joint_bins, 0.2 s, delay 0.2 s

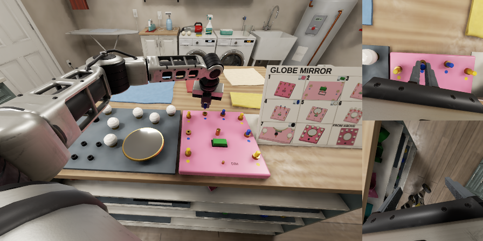R joints 123 109 -118 137 -103 95 -121, 273 -402 1016, 15 -9 -98, -50 -87 0, 110. L joints 85 29 -90 76 69 -78 64, 598 174 990, 32 9 -94, 26 -96 0, 13. Torso joints 472. Base. Head 28 43. Camera 114 39 1351, 65 34 -68, 47 -88 0

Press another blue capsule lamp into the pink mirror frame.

128 128 128 128 128 128 128 255 128 128 128 128 128 128 128 0 128 128 128 128 128 128
